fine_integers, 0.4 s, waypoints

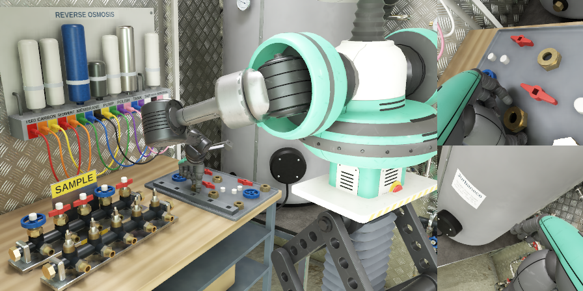R 264 -355 486, -1 0 -100, 88 -48 -1, 96, tips 15 -12 123, 21 106 124, 4 106 125, -13 107 122, -28 104 102. L 562 71 19, 0 0 -100, -94 35 0, 29, tips 15 -17 124, 15 -77 125, 6 -43 74, -10 -40 66, -21 -39 59. Base. Camera -505 753 597, 77 -56 -32, -58 -81 1
26407,-35481,48603,-26919,-16029,116,9600,1496,-1203,12307,2111,10565,12424,395,10634,12532,-1254,10670,12162,-2816,10437,10222,56246,7103,1858,-17936,25712,16,2873,1505,-1656,12434,1465,-7715,12541,645,-4343,7399,-984,-4039,6584,-2140,-3888,5933,0,0,0

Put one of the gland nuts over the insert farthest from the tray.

26440,-35478,48599,-26916,-16027,116,9600,1492,-1201,12307,2112,10563,12425,393,10631,12533,-1256,10666,12163,-2816,10434,10224,56189,7142,1851,-17943,25746,93,1818,1508,-2407,12436,1510,-6940,12549,570,-4321,7380,-986,-4039,6585,-2059,-3852,5856,9,2,-3
